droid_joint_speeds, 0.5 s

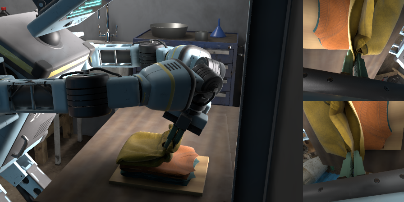R joints 131 14 -99 61 118 -107 -45, 552 -110 125, -41 -3 -91, 91 4 -41, 4. L joints 127 3 -92 52 116 -107 -34, 544 23 122, -43 -2 -90, -90 -6 43, 5. Torso joints 337. Base. Camera 738 -1032 575, -24 92 -32, 97 26 1

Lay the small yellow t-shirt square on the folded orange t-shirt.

[-0.06, -0.07, -0.01, -0.14, -0.03, -0.02, -0.07, 0.97, -0.05, -0.04, -0.01, -0.10, -0.04, 0.01, -0.08, 0.96, 0.000, 0.000, 0.000, 0.000]
